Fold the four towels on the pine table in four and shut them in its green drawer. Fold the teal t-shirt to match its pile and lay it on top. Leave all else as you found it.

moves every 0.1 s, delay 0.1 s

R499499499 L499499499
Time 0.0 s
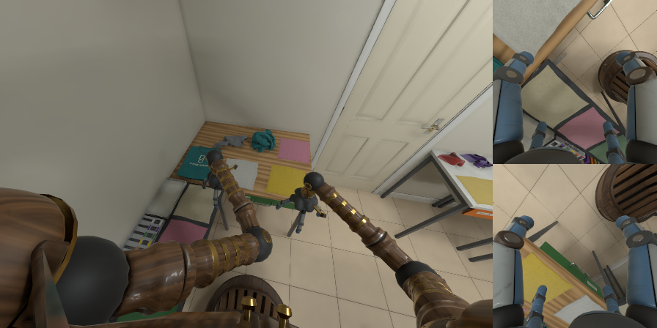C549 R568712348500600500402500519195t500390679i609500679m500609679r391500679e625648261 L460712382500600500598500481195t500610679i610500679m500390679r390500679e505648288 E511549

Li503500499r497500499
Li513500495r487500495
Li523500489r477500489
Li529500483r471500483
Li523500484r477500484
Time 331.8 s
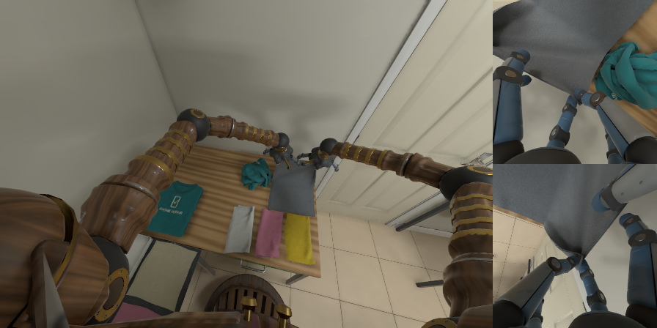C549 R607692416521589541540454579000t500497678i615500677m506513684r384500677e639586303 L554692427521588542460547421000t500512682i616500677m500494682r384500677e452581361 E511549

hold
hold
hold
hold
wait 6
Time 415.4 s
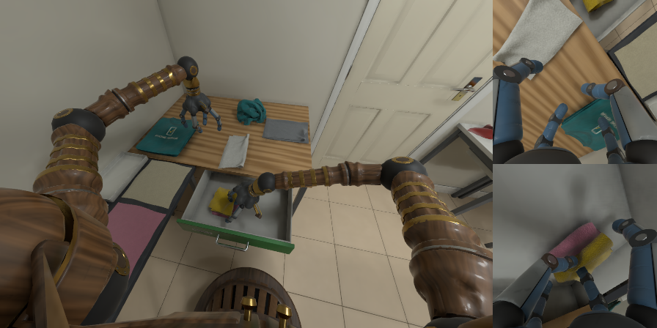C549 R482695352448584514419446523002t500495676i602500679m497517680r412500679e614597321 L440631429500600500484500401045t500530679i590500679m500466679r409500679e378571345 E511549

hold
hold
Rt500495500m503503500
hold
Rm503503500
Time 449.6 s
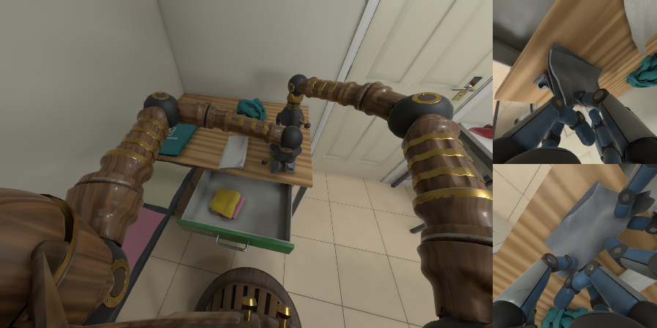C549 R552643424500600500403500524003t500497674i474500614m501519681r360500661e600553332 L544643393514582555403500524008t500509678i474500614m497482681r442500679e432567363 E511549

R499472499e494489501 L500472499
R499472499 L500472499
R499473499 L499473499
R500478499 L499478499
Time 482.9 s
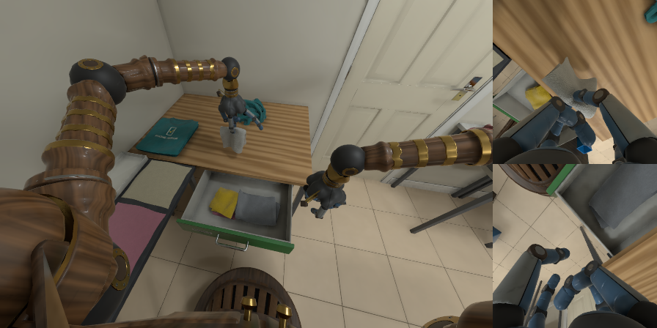C549 R565648326502600508519491598040t500473679i474500614m500532679r440500679e650533285 L482630424500600500512500599006t500509677i474500614m501483680r360500660e403544356 E511549

hold
hold
hold
hold
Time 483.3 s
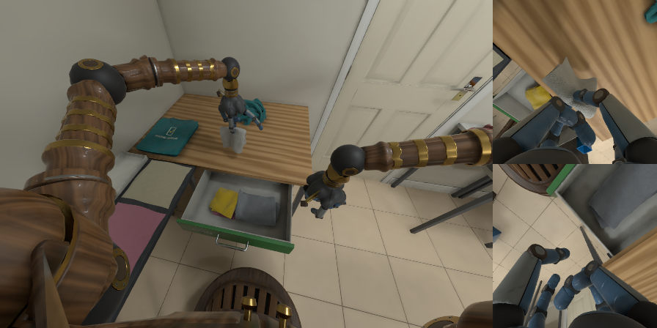C549 R565648326502600508519491598040t500473679i474500614m500532679r440500679e650533285 L482630424500600500512500599006t500509677i474500614m501483680r360500660e403544356 E511549

hold
hold
hold
hold
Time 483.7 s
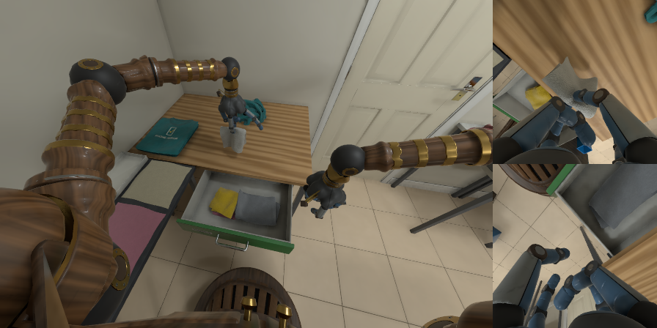C549 R565648326502600508519491598040t500473679i474500614m500532679r440500679e650533285 L482630424500600500512500599006t500509677i474500614m501483680r360500660e403544356 E511549

hold
hold
hold
hold
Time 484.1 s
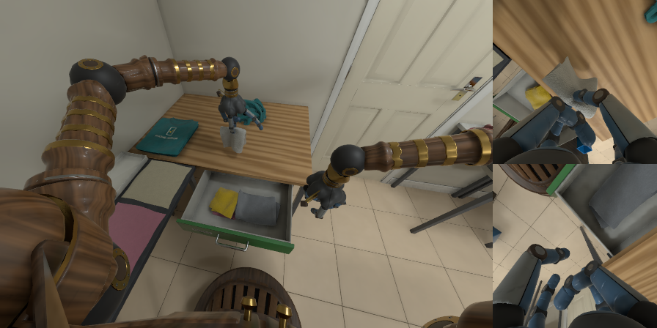C549 R565648326502600508519491598040t500473679i474500614m500532679r440500679e650533285 L482630424500600500512500599006t500509677i474500614m501483680r360500660e403544356 E511549

hold
hold
hold
hold
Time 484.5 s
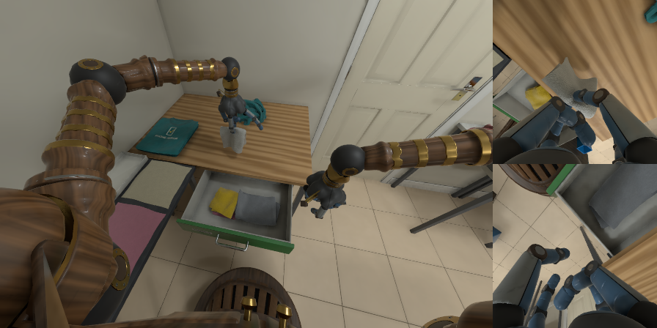C549 R565648326502600508519491598040t500473679i474500614m500532679r440500679e650533285 L482630424500600500512500599006t500509677i474500614m501483680r360500660e403544356 E511549

hold
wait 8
Lr503500502
Lr509500506
hold
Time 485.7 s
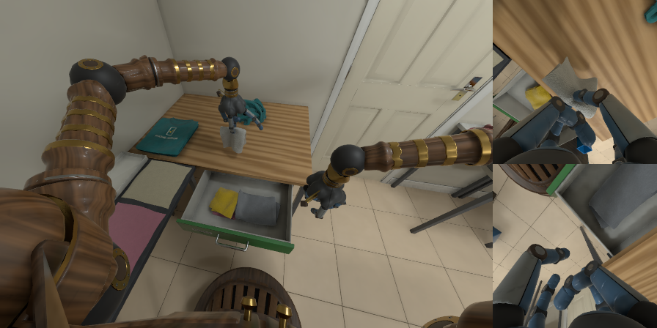C549 R565648326502600508519491598040t500473679i474500614m500532679r440500679e650533285 L482630424500600500512500599006t500509677i474500614m501483680r361500661e403544356 E511549

Lr509500506
Lr509500505
Lr509500505
Lr509500505
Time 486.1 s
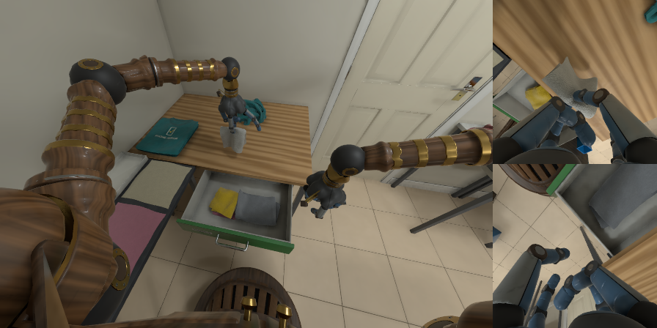C549 R565648326502600508519491598040t500473679i474500614m500532679r440500679e650533285 L482630424500600500512500599006t500509677i474500614m501483680r372500669e403544356 E511549

Lr509500505
Lr509500504
Lr509500504
Lr510500504
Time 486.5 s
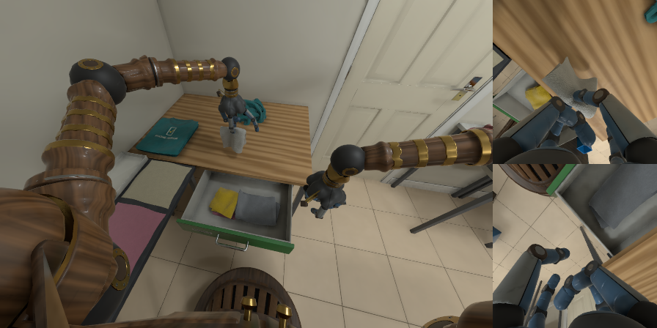C549 R565648326502600508519491598040t500473679i474500614m500532679r440500679e650533285 L482630424500600500512500599006t500509677i474500614m501483680r383500674e403544356 E511549

Lr510500504
R501500499t500495500i514500531r465500502 L500499497r510500503
R506500498t500490500i578500571m500505500r422500485 L504499491500497500500r508500502
R513499496t500485500i657500549m500511500r431500485 L508499483500493500500r506500502
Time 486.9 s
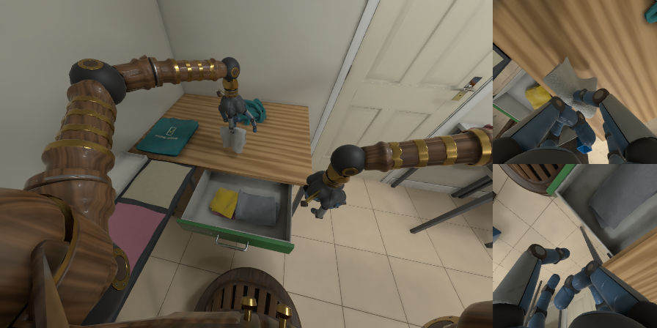C549 R565649326502600508519491598042t500470679i479500630m500532679r423500682e651533284 L482630423500600500511500599006t500509677i474500614m501483680r395500678e403544356 E511549

R522499494501500500500t500483500i657500511m500516500r455500482 L513499472500488500500t500492495r506500501
R528499493t500482500i607500475m500518500r484500489 L517499464500485500500t500493496m499509495e500491498
R531499493502500500500t500482500m500519500r487500490e520511465 L519499461500484500500e502489497
R531499493t500483500m500519500e521516463 L519500461500484500500r503500500e503492498
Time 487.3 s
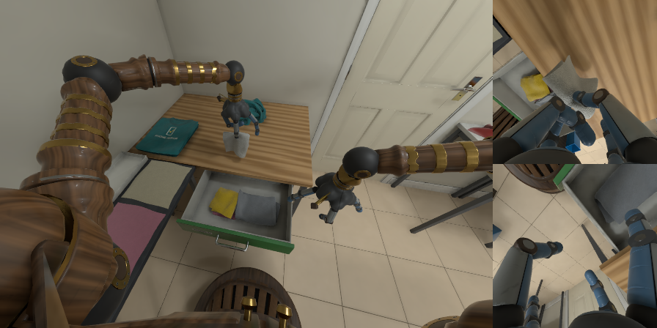C549 R575648324502600510518490598081t500449679i639500663m500549679r362500664e658534270 L488630411500600500492500600006t500508677i474500614m502482680r401500680e402540354 E511549

R531500493501500499500t500483500m500519500 L519500462500484500500r503500500e505493500
R531500494t500483500m500519500 L518500462499484499500m498509496r503500500e506492500
R530499494501501499500t500482500m500519500 L517500462499484499500r503500500
R529499493502501499500t500482500m500519500 L517500462499484500500r503500500
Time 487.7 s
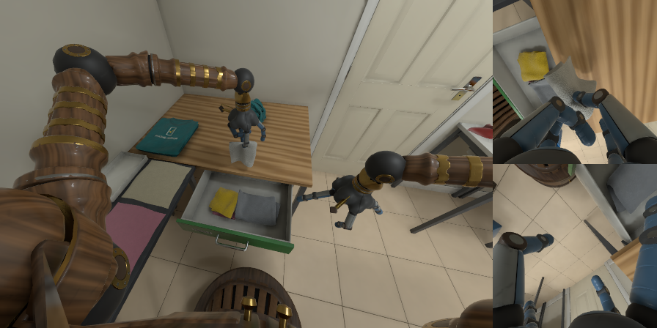C549 R589649322502599511518489598125t500427679i645500658m500572679r354500658e663534254 L496631394500600501468499595006t500507677i474500614m503482680r405500680e403535354 E511549

R528499493t500486499m500515499 L518501462499484500500r503500500
R526500494501500500500 L519502464499484500500r503500500e514494503
R521500496501500500500 L520504467499484499500r503500500e517493503
R515500497t500499500 L521506470500484499500r503500500
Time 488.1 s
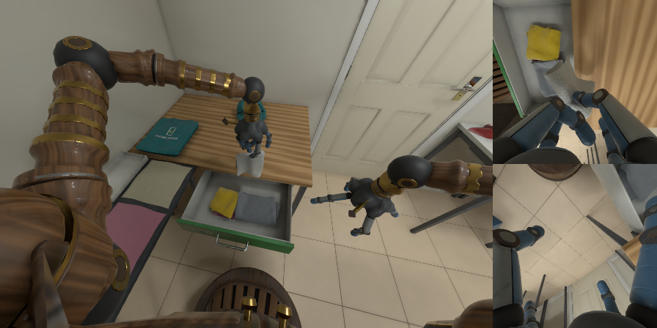C549 R601649320502599513519487597158t500411679i645500658m500589679r354500658e665533242 L505632378500600500445500584006t500507677i474500614m504482681r408500679e408531355 E511549

R510499498501500499500 L520509473500484500500r503500500
R507499498 L521510475499484500500r503500500
R505500498501500499500 L522511476499484499500e524504507
R504500499 L522511476500483499500e525502506
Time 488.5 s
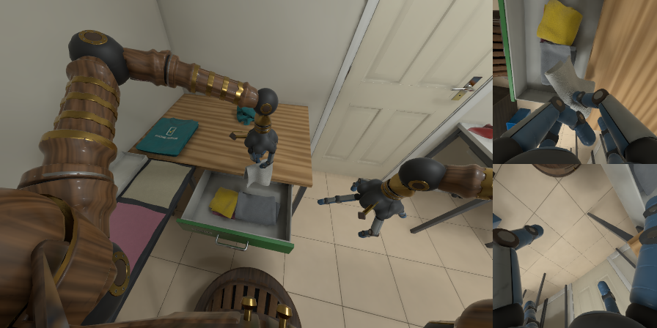C549 R606649319503599514519486597160t500410679i645500658m500590678r354500658e665533238 L515636367500600500426500568005t500507677i474500614m504482681r411500679e418531357 E511549

R504500499501500500500 L522511476500483500500e527503506
R504500499 L522511476500484500500e527503505
R505500499501500500500 L522511476500484500500e527505505
R504500500 L522511476500484499500e527506504
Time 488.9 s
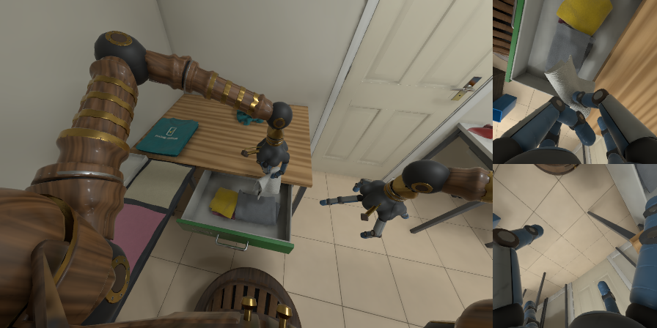C549 R608649319503599515518485597160t500410679i645500658m500590678r354500658e665533235 L525642357500600500412500547005t500507677i474500614m505482681r412500679e430532359 E511549

R504500499501500499500 L521512477500484499500e525507504
R503500499 L518513479500485499500e526508503
R502499499501500500500 L515514482500489500500e523509503
R502499499 L512517486500494500500e520512503
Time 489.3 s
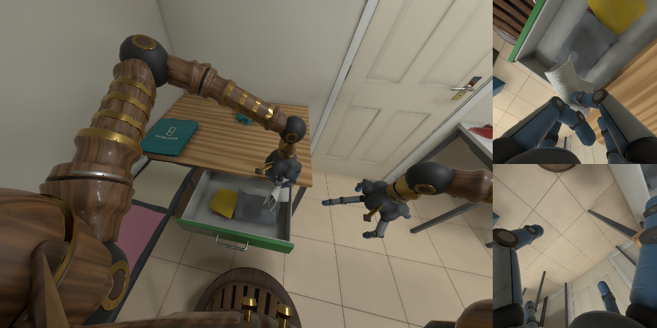C549 R610650319503599516518483597160t500410679i645500658m500590678r354500658e665534234 L534647347500600500403500525005t500507676i474500614m505482680r412500679e441535360 E511549

L509519490e516513503
L506520492
L504522494500500499500
L504521495
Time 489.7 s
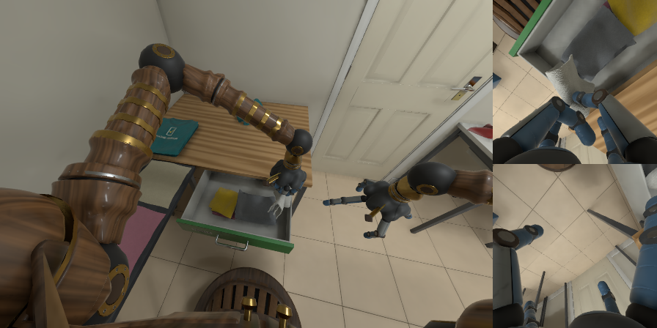C549 R611650319503599517518483597160t500410679i645500658m500590678r354500658e665534233 L538656343500600500402500522005t500507676i474500614m505482680r412500679e446541362 E511549

L502517495
L501511496e507508501
L501505498e506503500
hold
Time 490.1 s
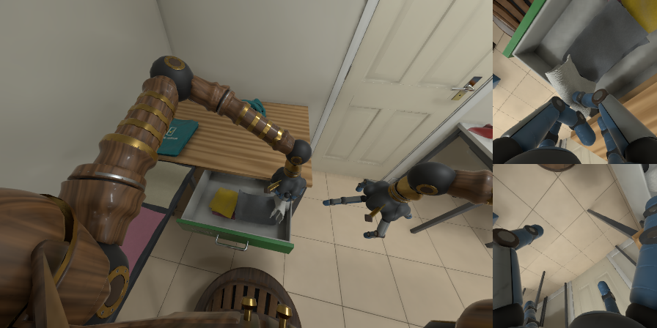C549 R611650319503599517518483597160t500410679i645500658m500590678r354500658e665534233 L539663342500600500402500522005t500507676i474500614m505482681r412500679e449545362 E511549

hold
hold
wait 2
R498499499 L498499499
hold
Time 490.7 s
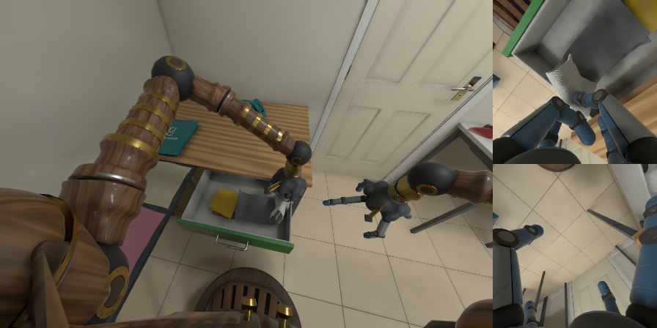C549 R611650319503599517518483597160t500410679i645500658m500590678r354500658e665534233 L539664342500600500402500522005t500507676i474500614m505482681r412500679e449544362 E511549

hold
hold
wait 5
L498503500500500499500
L497508500500500498500
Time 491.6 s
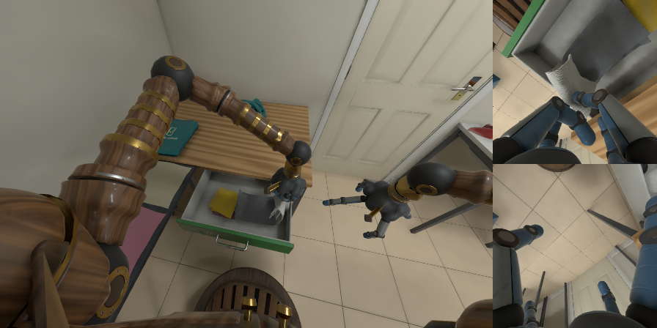C549 R611650319503599517518483597160t500410679i645500658m500590678r354500658e665534233 L539664342501600500402501522005t500507676i474500614m505482681r412500679e448545362 E511549

L494513500499499496500
L491515501499500495500
L487514502499500494500
L484511502499500492500e472510501
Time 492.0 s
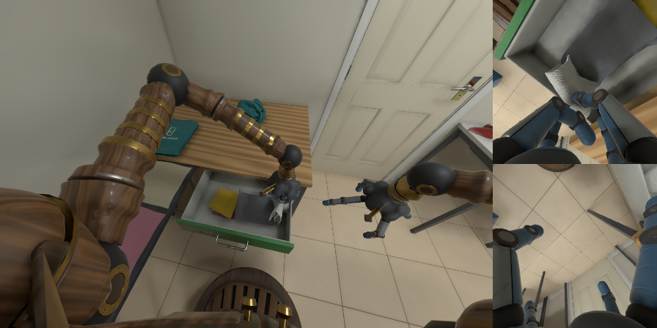C549 R611650319503599517518483597160t500410679i645500658m500590678r354500658e665534233 L536670342507600498403507522005t500506676i474500614m505482681r412500679e441550363 E511549

L482510503499500492500e469508500
L481509503498500493500e468510499
Re499498504 L481508503498500493500
L481509503499499493500
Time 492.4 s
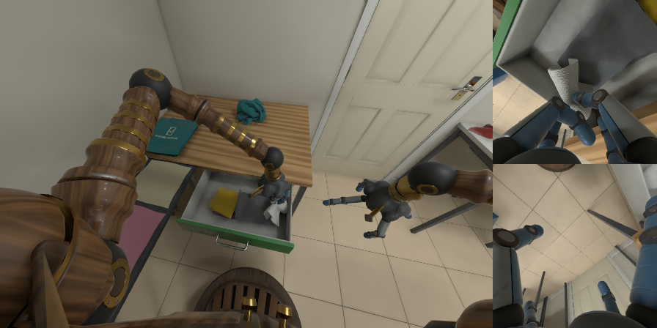C549 R611649319503599517518483597160t500410679i645500658m500590678r354500658e665533233 L529674344518598496404519522005t500506676i474500614m505482681r412500679e427553363 E511549

L481509503499499494500
L481510503498500494500
L482511503499500494500
L483512503499500495500
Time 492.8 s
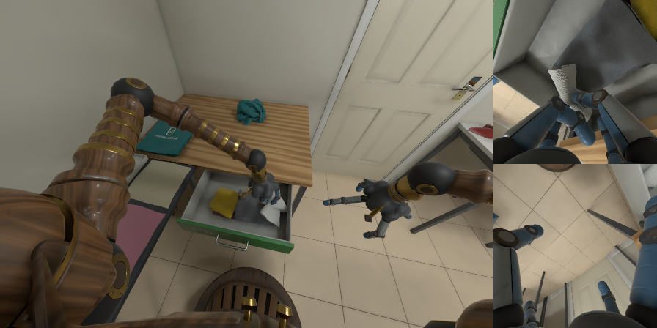C549 R611650319503599517518483597160t500410679i645500658m500590678r354500658e665533233 L521679346527596494406528521005t500506676i474500614m505481681r412500679e413559361 E511549

L483512502499500495500m495509496
L484513503499500495500e477510494
L484513502499500495500
L484514502499500495500
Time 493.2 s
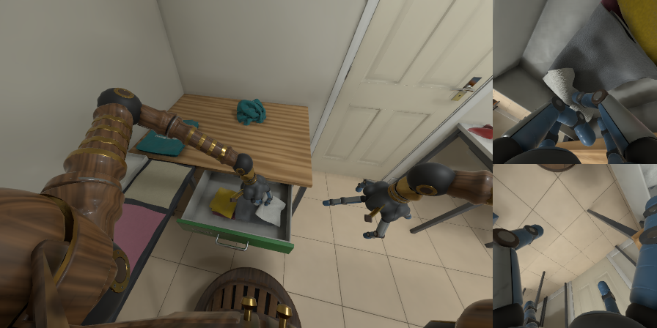C549 R611651319503599517518483597160t500410679i645500658m500590678r354500658e666534234 L515686347534594492409535520005t500506676i474500614m505481681r412500679e403565358 E511549

L484514503499499495500
L484513503499499495500
L484513502499500495500
L484513502499500495500
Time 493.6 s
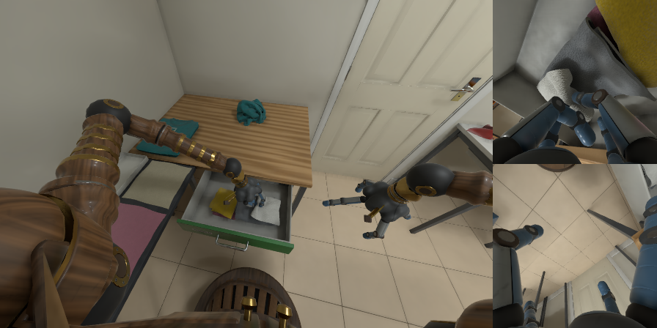C549 R611651319503599517518483597160t500410679i645500658m500590678r354500658e666534234 L509692349541591491411542519005t500506676i474500614m505481681r412500679e393570354 E511549

L487510502
L490506501500500498500
L494503501
hold
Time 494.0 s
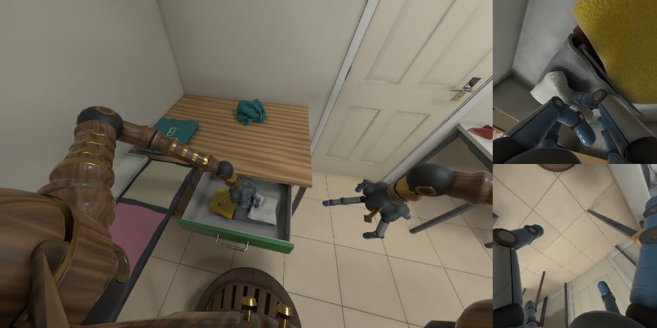C549 R611651319503599517518483597160t500410679i645500658m500590678r354500658e666534234 L505696349544589490413545519005t500506676i474500614m505481681r412500679e388573352 E511549

hold
L500499499
Lt500505500m495496500
hold
Lt500505500m496496500
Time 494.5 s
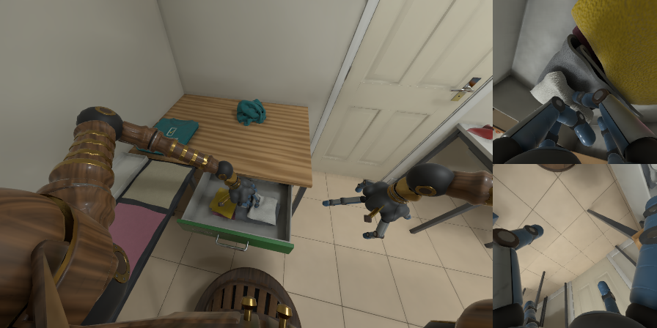C549 R611651319503599517518483597160t500410679i645500658m500590678r354500658e666534234 L505696349544589490413545519011t500509676i474500614m502478681r412500679e388573352 E511549

Lt500505500m498496500
Lt500505500m499496500
Lt500506500m500496500
Lt500507501m500496500
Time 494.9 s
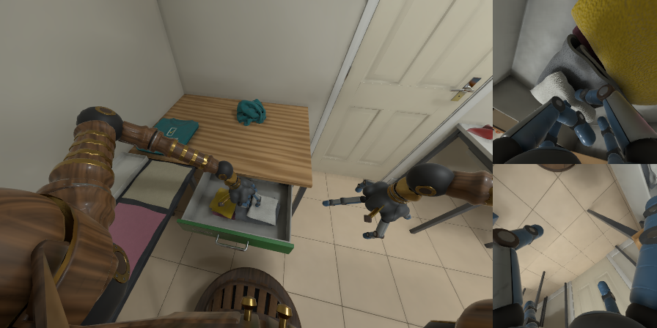C549 R611651319503599517518483597160t500410679i645500658m500590678r354500658e666534234 L505696349544589490413545519021t500515676i474500614m500474681r412500679e388573352 E511549

Lt500509502m500496500
Lt500510503m500496500
Lm500496500
Lm500496500
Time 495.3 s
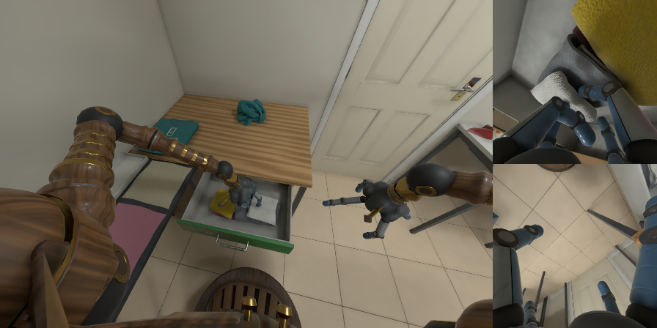C549 R611651319503599517518483597160t500410679i645500658m500590678r354500658e666534234 L505696349544589490413545519037t500526679i474500614m500470681r412500679e388573352 E511549

Lm500496500
Lm500496499
L499499499m500496499
L498497499
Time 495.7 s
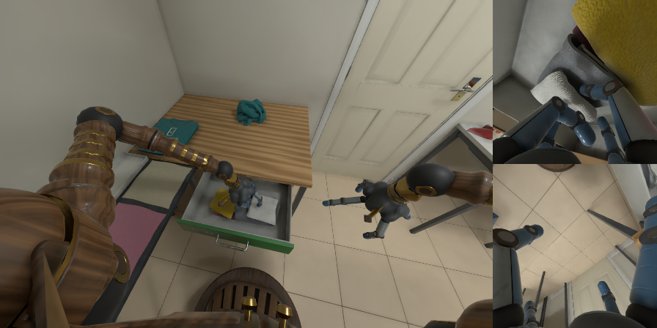C549 R611651319503599517518483597160t500410679i645500658m500590678r354500658e666534234 L505696349544589490413545519042t500527679i474500614m500466680r412500679e388573352 E511549

L496493500m500499499
L495488500e497486500
L494483500m500501499
L493478500500499502500
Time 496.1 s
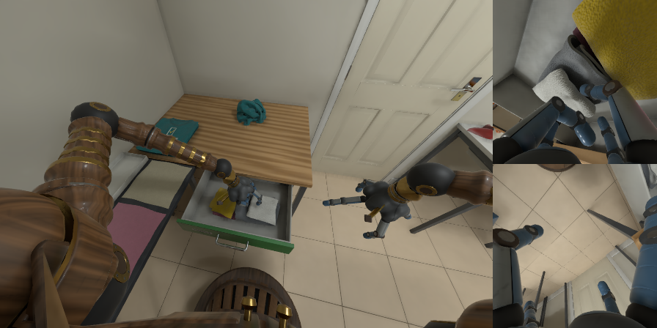C549 R611650319503599517518483597160t500410679i645500658m500590678r354500658e666533233 L503690350544589491413545519043t500527679i474500614m500465679r412500679e387567351 E511549

L491475501500498504500
L491471501501497507500
L491467501501496509500e509463502
L491465501501495510500e513458502
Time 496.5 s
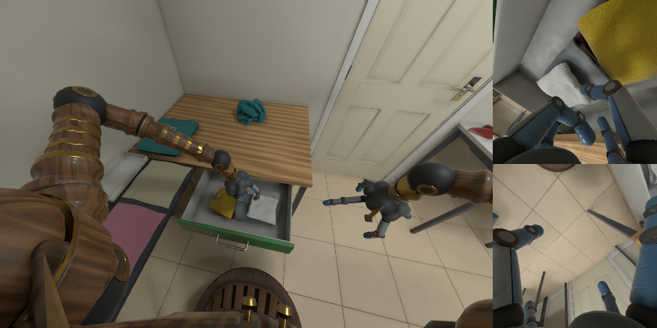C549 R611650319503599517518483597160t500410679i645500658m500590678r354500658e666533233 L499677351536593494408536515042t500527679i474500614m500465679r412500679e387554351 E511549

L491466500501495509500e513460500
L493472500501497507500
L494480500501498506500
L497489500
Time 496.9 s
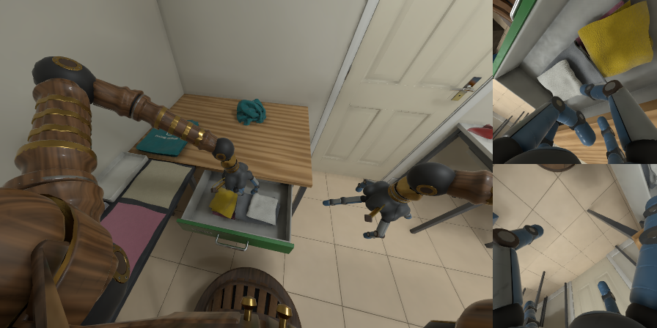C549 R611650319503599517518483597160t500410679i645500658m500590678r354500658e666533234 L495665351525597498404525510042t500527679i474500614m500465679r412500679e391539350 E511549

hold
hold
hold
L494495504500496501500t500506500i514500531m500501500r472500495
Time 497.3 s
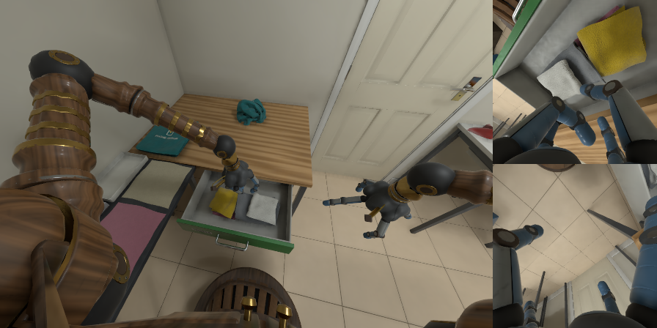C549 R611650319503599517518483597160t500410679i645500658m500590678r354500658e666533233 L495665351524597497404524510042t500527679i474500614m500465679r412500679e392538350 E511549

L488490509499493502500t500512500i577500571m500495500r444500479
L483485514499489504500t500511500i657500549r452500483e485499492
L478482518499486505500t500507500i657500511r469500483e483500490
L476481520498485505500r489500492
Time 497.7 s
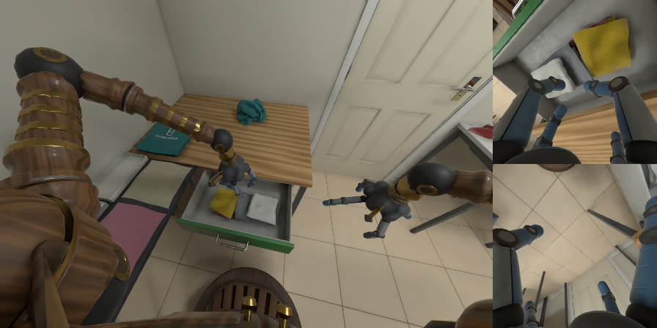C549 R611650319503599517518483597160t500410679i645500658m500590678r354500658e665533233 L488658358519598500402519494058t500539679i605500682m500461679r359500662e386536346 E511549

L476480521499485505500i538500478e486494490
L477480520499485506500i511500490e486501492
L477480520498485506500r499500499
L477480521499485505500i503500497e493493493
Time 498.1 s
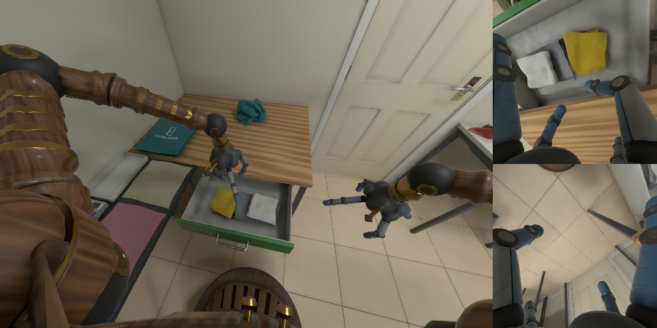C549 R611650319503599517518483597160t500410679i645500658m500590678r354500658e666533233 L478650367511599501405511471060t500540679i642500661m500460679r355500658e380533342 E511549

L477480520499485505500i505500496e491502494
L477481520499485506500i505500496e494501496
L478482520499485506500i504500496e500493497
L480483520499485504500i501500499e499495497
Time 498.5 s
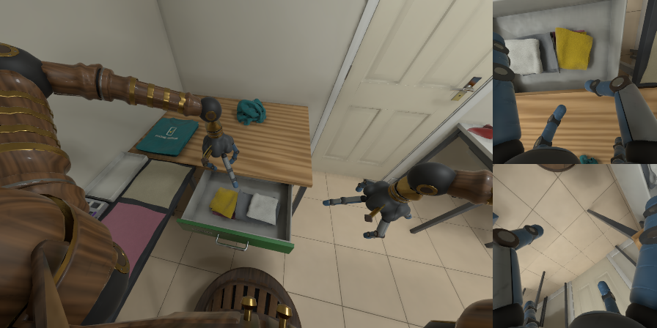C549 R611650319503599517518483597160t500410679i645500658m500590678r354500658e666533233 L468641376503600501414503450060t500540679i645500658m500460679r354500658e377531339 E511549

L481485519499485503500i501500499e492507497
L482487518500484502500i503500497e492510498
L484489517500484501500i503500497e496503498
L485490517500484500500e499497498
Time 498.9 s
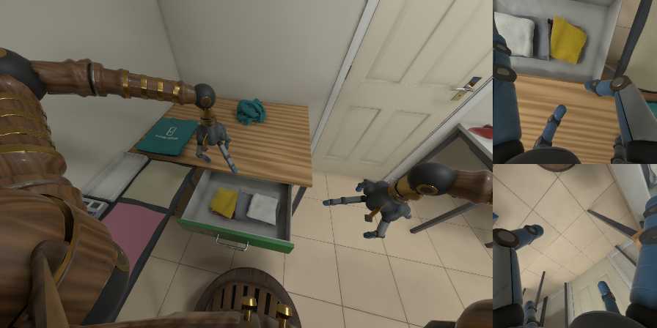C549 R611650319503599517518483597160t500410679i645500658m500590678r354500658e666533233 L461636385500600500428500430060t500540679i644500659m500460679r354500658e373533337 E511549

L486490517500484500500
L486490517500484501500
L486490517501484501500
L485490517501485500500
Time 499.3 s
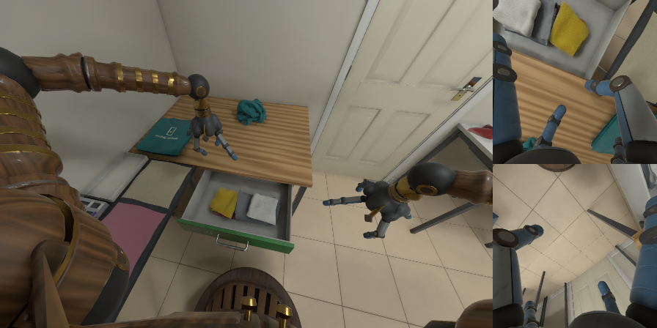C549 R611650319503599517518483597160t500410679i645500658m500590678r354500658e666533233 L455632393500600500448500415060t500540679i644500660m500460679r354500658e373531335 E511549

L485490517500485500500
L485490517500484500500e499504501
L486491516501484500500e496511501
L489493513501487500500e498510502
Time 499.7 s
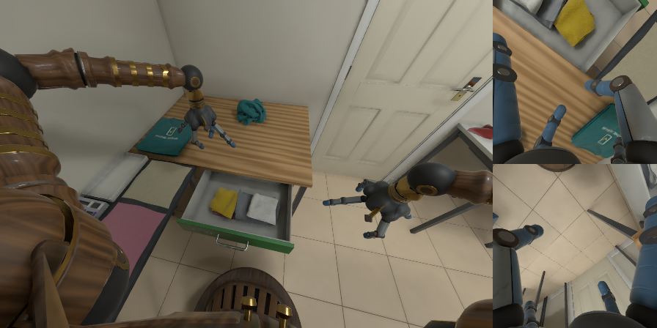C549 R611650319503599517518483597160t500410679i645500658m500590678r354500658e666533233 L448628401500600500470500405060t500540679i644500660m500460679r354500658e371532334 E511549

L492495509500491500500
L496497504
hold
L500499499
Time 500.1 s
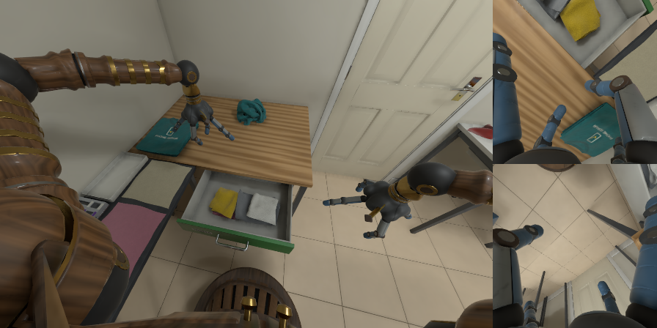C549 R611650319503599517518483597160t500410679i645500658m500590678r354500658e666533233 L447626403501600499478500403060t500540679i644500660m500460679r354500658e371533335 E511549

hold
L499499499
R499495499e500497503 L499495499e502497502
R499488499e500490503 L499488499e502490502
R500481499e500483503 L500481499e502483502
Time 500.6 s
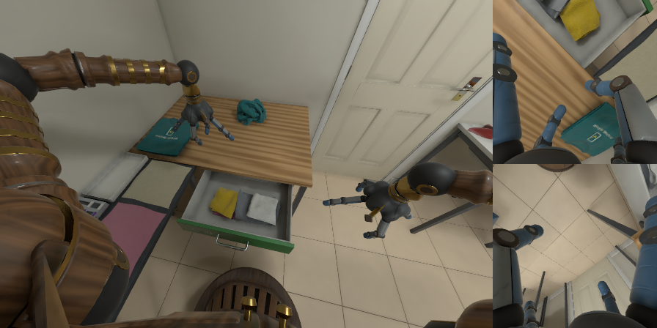C549 R611649319503599517518483597160t500410679i645500658m500590678r354500658e666532233 L446626403500600500477500403060t500540679i644500660m500460679r354500658e371532334 E511549

R500476499e500479502 L500476499e502480502
R499473499e499477502 L500473499e502479502
R499474499e499478502 L499475499e502480501
R500479500e500482503 L499480499e502483502
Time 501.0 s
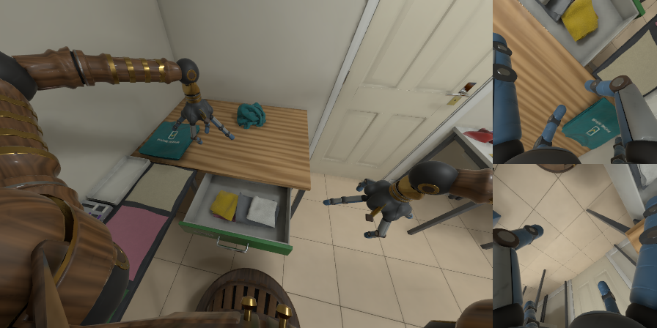C549 R611648319503599517518483597160t500410679i645500658m500590678r354500658e665530233 L447624403500600500477500403060t500540679i644500660m500460679r354500658e371531334 E511549

R500482500e501484504 L499482499e502484503
R499480499e500481504 L500480499e502482502
R499480499e500481503 L500480499e502482502
R500481499e501483503 L499481498e502483502
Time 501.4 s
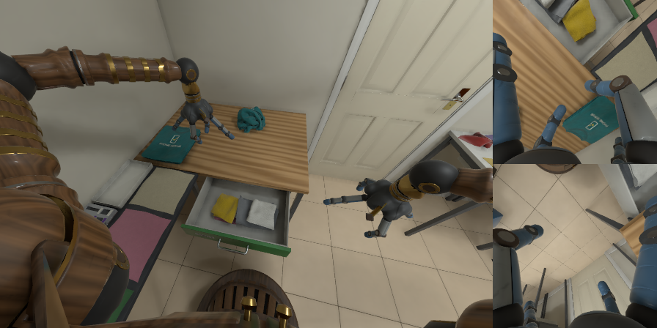C549 R611648319503599517518483597160t500410679i645500658m500590678r354500658e665530233 L447624403500600500477500403060t500540679i644500660m500460679r354500658e371531334 E511549

R500482499e501483504 L499481498e501483503
R500485499e502485506 L500485499e502484504
R499492499 L500492499
hold
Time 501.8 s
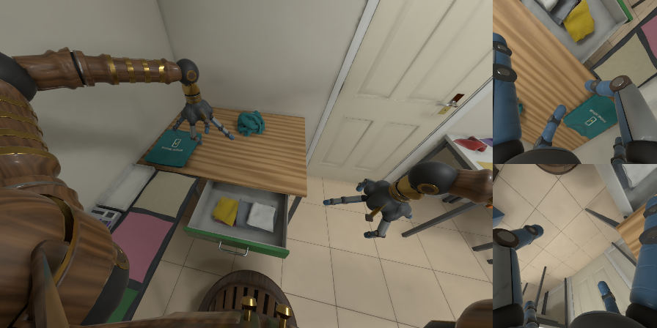C549 R611650319503599517518483597160t500410679i645500658m500590678r354500658e666533233 L447626403500600500477500403060t500540679i644500660m500460679r354500658e371533335 E511549

hold
hold
L499499499
L499499499
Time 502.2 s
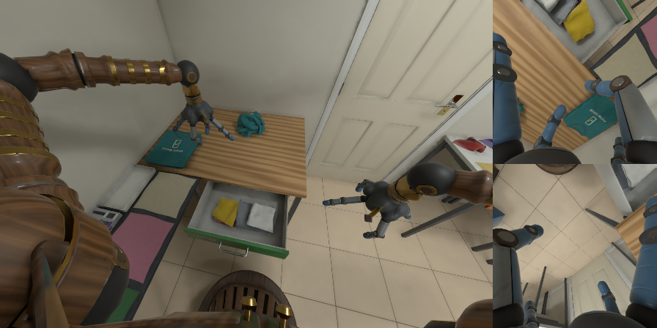C549 R611650319503599517518483597160t500410679i645500658m500590678r354500658e666533233 L447626403500600500477500403060t500540679i644500660m500460679r354500658e371533334 E511549

R494502499
R486507500500501500500
R475514501
R466519501e501522539
